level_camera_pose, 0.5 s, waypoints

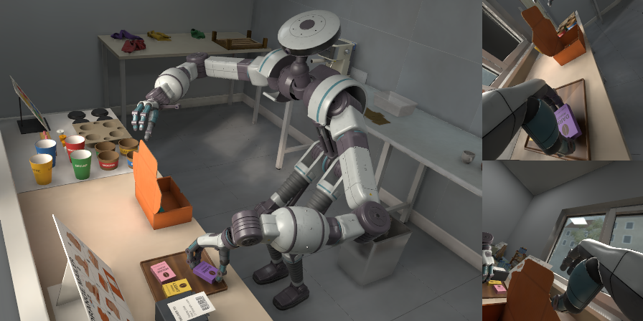R -301 759 1537, -4 61 -80, -23 -78 -58, 60, tips 21 18 153, 30 98 154, 6 99 155. L -2 988 1047, -10 99 -12, 81 1 -58, 73, tips 22 -10 153, 30 -104 155, 6 -104 154. Base. Camera 1784, 5 48 87, 99 -11 0
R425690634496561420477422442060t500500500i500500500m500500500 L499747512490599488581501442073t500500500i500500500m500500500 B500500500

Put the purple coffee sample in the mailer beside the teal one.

Rm500499500 L492735531488598487576501435058t500491500i500505500m500504499
